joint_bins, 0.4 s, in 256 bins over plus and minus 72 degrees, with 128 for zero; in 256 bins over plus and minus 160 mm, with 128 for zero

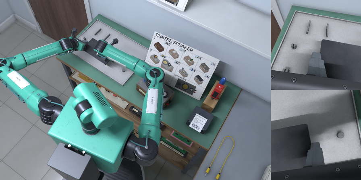R joints 88 -13 -94 67 -110 89 95, 607 205 87, 32 -9 -94, -23 -97 2, 0. L joints 72 76 -84 108 -127 37 37, 659 426 89, 75 -14 -65, -20 -98 -2, 0. Torso joints 614. Base. Camera -238 -324 1506, 43 19 -88, 41 -91 1

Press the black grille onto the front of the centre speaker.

133 151 131 163 131 136 141 0 130 121 133 146 117 147 146 0 131 128 128 128
